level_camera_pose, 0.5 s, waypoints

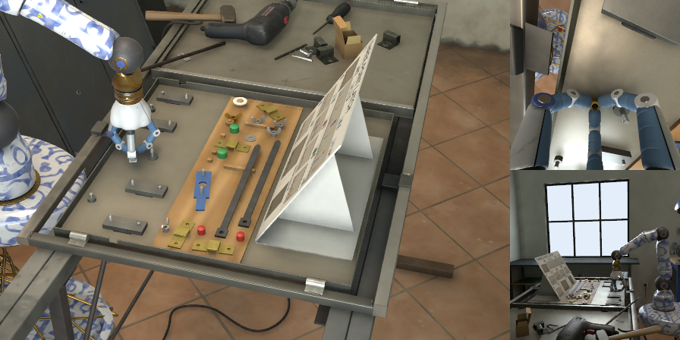R -255 1121 1523, 0 100 0, 90 0 -43, 11, tips 0 -14 132, 12 7 132, -12 7 132. Base. Camera 2024, 1 61 80, 100 -1 0
R436780631500600500590500457011t500500500i500500500m500500500 B500500500

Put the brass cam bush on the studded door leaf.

R437772631500600500591500458000t500502499i496498497m504499498
